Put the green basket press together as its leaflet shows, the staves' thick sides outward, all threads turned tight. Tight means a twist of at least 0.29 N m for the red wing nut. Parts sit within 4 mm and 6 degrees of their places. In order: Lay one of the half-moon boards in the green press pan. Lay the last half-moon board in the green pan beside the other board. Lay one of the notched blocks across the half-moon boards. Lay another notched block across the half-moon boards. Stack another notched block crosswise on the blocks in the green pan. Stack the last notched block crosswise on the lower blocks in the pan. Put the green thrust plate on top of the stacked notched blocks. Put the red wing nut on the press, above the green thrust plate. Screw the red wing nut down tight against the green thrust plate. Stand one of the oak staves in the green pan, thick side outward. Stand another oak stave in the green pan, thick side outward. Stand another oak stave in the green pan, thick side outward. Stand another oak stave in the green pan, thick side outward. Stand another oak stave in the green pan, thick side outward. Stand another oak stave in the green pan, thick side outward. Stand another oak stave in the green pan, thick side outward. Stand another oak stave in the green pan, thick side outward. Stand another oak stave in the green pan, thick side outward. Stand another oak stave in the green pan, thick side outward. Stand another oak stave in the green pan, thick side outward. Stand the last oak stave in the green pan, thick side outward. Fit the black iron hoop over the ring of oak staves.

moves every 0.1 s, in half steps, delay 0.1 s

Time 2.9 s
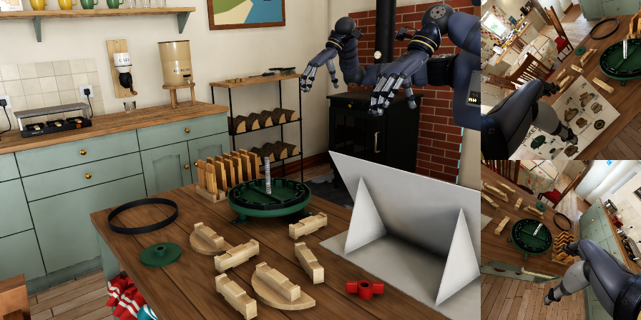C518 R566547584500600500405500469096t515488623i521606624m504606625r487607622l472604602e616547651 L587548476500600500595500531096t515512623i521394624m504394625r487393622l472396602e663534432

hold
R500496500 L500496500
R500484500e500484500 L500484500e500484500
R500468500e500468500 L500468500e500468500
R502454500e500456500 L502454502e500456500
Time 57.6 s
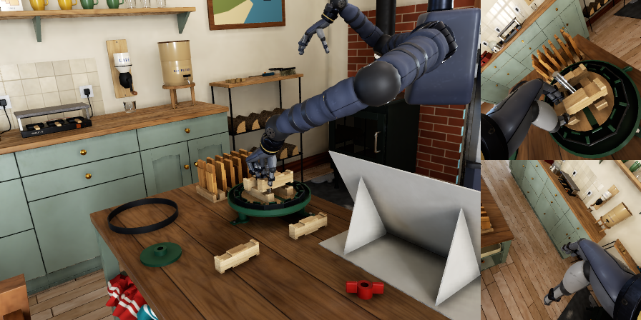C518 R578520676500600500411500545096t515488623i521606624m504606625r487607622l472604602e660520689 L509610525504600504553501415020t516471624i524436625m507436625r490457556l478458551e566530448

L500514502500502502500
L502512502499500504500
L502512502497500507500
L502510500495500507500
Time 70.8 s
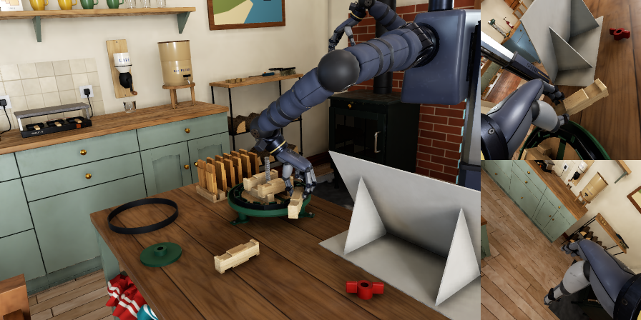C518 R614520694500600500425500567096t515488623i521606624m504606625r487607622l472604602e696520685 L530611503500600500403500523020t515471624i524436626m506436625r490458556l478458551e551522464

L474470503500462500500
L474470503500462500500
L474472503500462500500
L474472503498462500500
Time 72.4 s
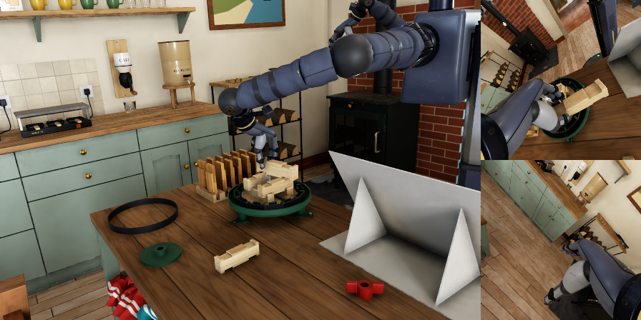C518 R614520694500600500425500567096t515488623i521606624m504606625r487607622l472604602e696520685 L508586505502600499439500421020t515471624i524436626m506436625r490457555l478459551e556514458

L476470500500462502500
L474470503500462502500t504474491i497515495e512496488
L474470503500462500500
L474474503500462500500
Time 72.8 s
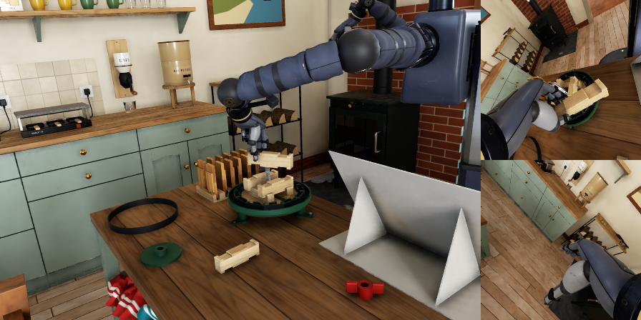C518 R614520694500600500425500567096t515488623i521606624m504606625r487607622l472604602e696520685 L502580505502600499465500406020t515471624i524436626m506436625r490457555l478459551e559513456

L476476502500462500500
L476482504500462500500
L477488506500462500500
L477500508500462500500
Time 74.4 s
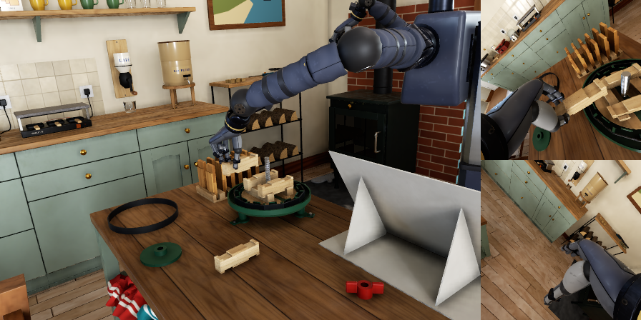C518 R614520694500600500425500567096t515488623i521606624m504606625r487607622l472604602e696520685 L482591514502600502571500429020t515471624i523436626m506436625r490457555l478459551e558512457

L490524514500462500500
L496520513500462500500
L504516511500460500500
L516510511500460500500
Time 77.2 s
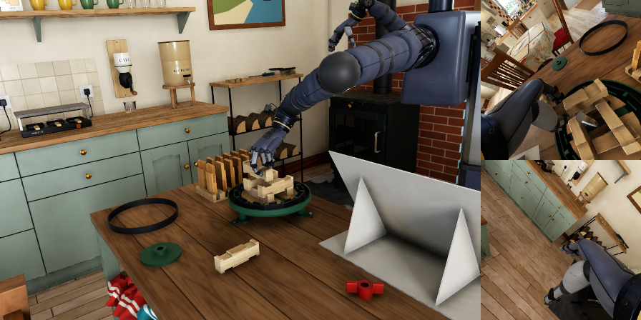C518 R614520694500600500425500567096t515488623i521606624m504606625r487607622l472604602e696520685 L508601525498600504584500555020t515471624i523436626m506436625r490457555l478459551e551524464

hold
L500510498498500502500
L500520498499502504500
L500522500498502502500
L500518500496500499500
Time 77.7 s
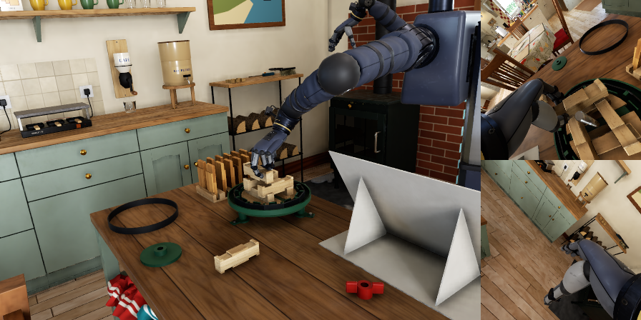C518 R614520694500600500425500567096t515488623i521606624m504606625r487607622l472604602e696520685 L508604525496600503584502554020t515471624i523436626m506436625r490457555l478459551e550525465

L500514500493500497500
L500512502493500497500
L500510502493500497500
L500510500495500497500
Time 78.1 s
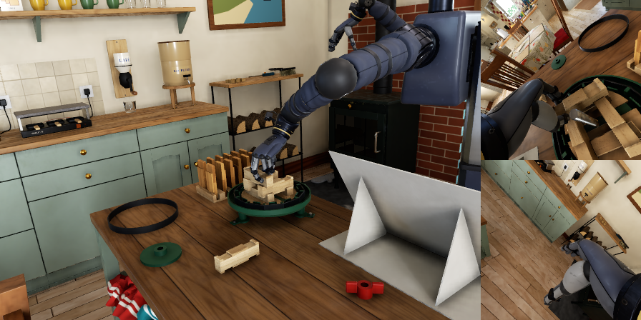C518 R614520694500600500425500567096t515488623i521606624m504606625r487607622l472604602e696520685 L508607525498600499584502554020t515471624i523436626m506436625r490457555l478459551e549528467

L500506500497500496500
L500502500
hold
hold
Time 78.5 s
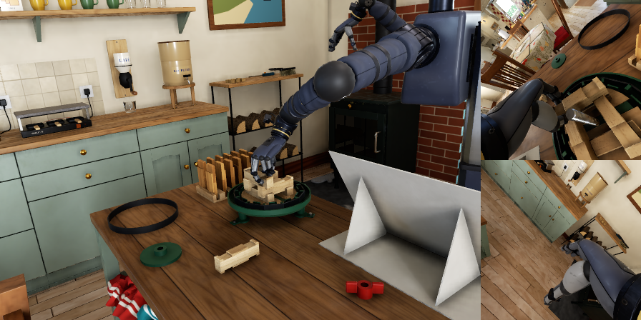C518 R614520694500600500425500567096t515488623i521606624m504606625r487607622l472604602e696520685 L508607525500600497584502554020t515471624i523436626m507436625r490457555l478459551e549529468

Lt501487497i499508498m500506498
L500500500t501500500i500501500m500501500
L500498500t500501500i500498500m500499500
L500498500t500502500i500497500m500497500
Lt500503500i500496500m500496500
Lt500507500i500492500m500492500r500501502l500501501
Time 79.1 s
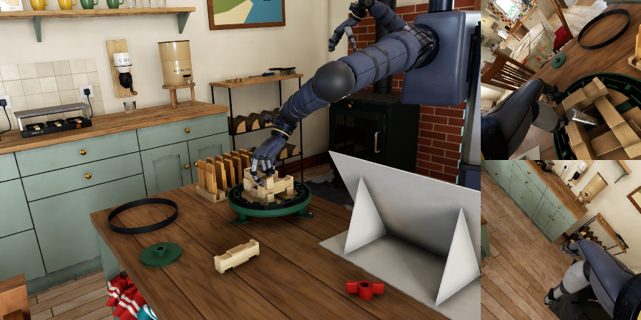C518 R614520694500600500425500567096t515488623i521606624m504606625r487607622l472604602e696520685 L508607525500600497584502554026t515474624i523433626m507433626r490457555l478459551e549529468

Lt500507500r500504504l501502505
Lr500501505l501501504
Lt500502500r500501503l501502504
L500496500t500501500i500499500m500498500r499499505l500501504
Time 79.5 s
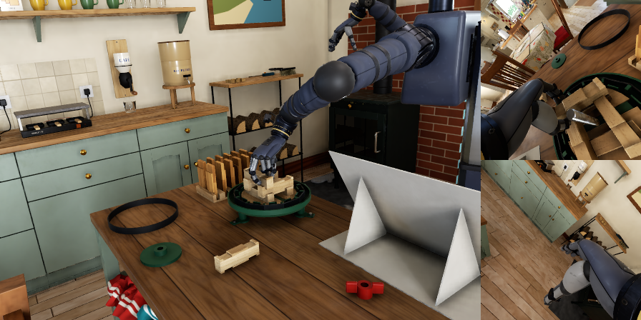C518 R614520694500600500425500567096t515488623i521606624m504606625r487607622l472604602e696520685 L508607525500600497584502554040t515481624i523426626m507426626r490459560l479460555e549529468

L500478498
L499458496500496500500l500499503
L498458486500488500500r500500502l501500502
L493468473500478500500l501500501
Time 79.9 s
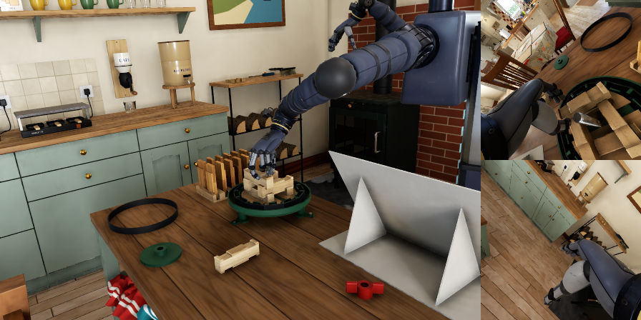C518 R614520694500600500425500567096t515488623i521606624m504606625r487607622l472604602e696520685 L508600524500600497582502557041t515481624i524425626m507424626r490459564l478461559e549526466

L489474461500470500500
L486478458500464500500r500501501
L484482456500462500500
L486490454500464500500
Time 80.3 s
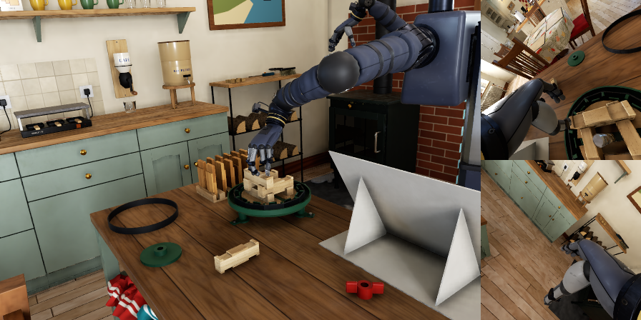C518 R614520694500600500425500567096t515488623i521606624m504606625r487607622l472604602e696520685 L505596515500600497565502576041t515481624i524425626m507424626r490459566l479461559e551523465

L486500456500464500500
L486510456500462500500
L486516456500462500500
L488520455500462500500
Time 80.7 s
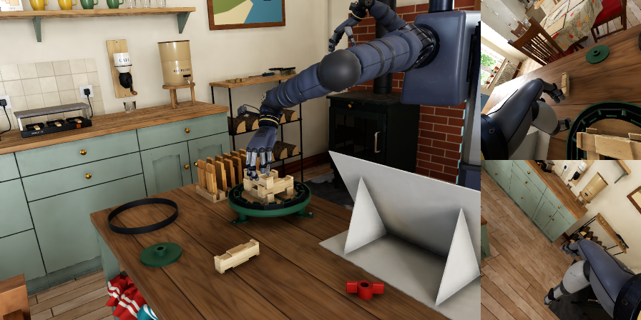C518 R614520694500600500425500567096t515488623i521606624m504606625r487607622l472604602e696520685 L502597505501600498542502591041t515481624i524425626m507424626r490460566l479461559e551523464

L488524455500464502500
L486528456500464502500
L486528456500462500500
L486528458502462500500
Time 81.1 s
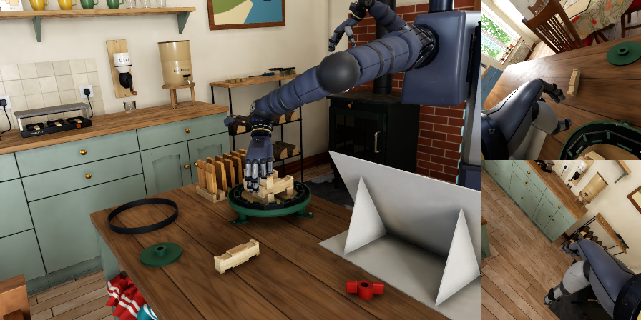C518 R614520694500600500425500567096t515488623i521606624m504606625r487607622l472604602e696520685 L499603496501600499515501599041t515481624i524425626m507424626r490460566l479461559e550525465

L486528458500464502500
L488528455500464502500
L488528455500462500500
L488526457500462500500
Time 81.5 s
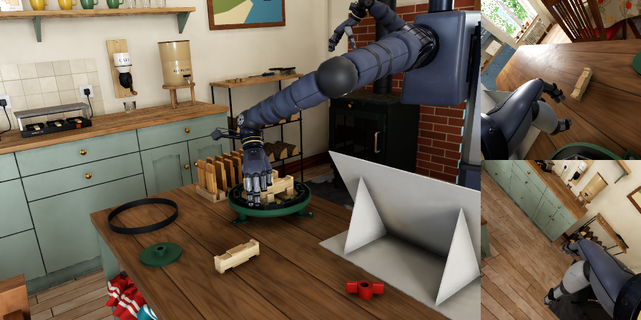C518 R614520694500600500425500567096t515488623i521606624m504606625r487607622l472604602e696520685 L497609486501600500487501599041t515481624i524425626m507424626r490460566l479461559e549527467

L486526458500464500500
L486528458500464502500
L488528455500462502500e491514516
L488528455500464500500
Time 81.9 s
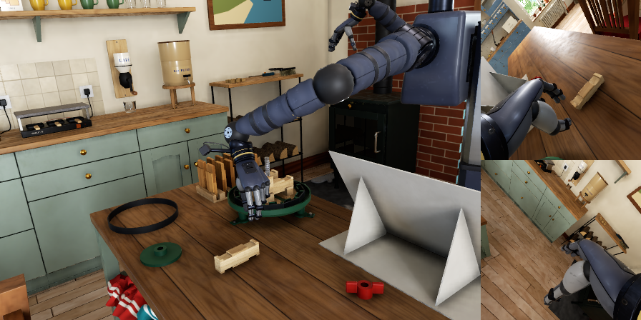C518 R614520694500600500425500567096t515488623i521606624m504606625r487607622l472604602e696520685 L494615477500600500460500592041t515481624i524425626m507424626r490460566l479461559e548531470

L486526458500466500500
L489528463498468500500
L491528475498478502500
L496528487500488502500
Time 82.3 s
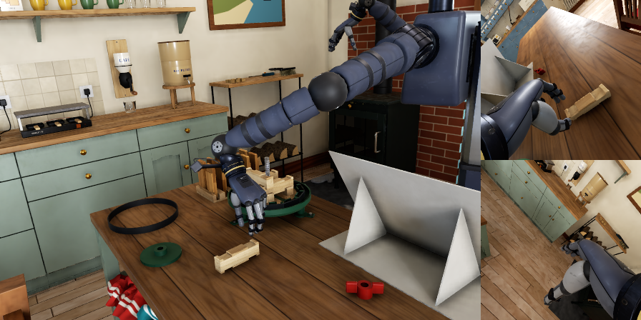C518 R614520694500600500425500567096t515488623i521606624m504606625r487607622l472604602e696520685 L492621469500600500441500581041t515481624i524425626m507424626r490460566l479461559e546537475

L499518494
L500508498500498500500
hold
hold
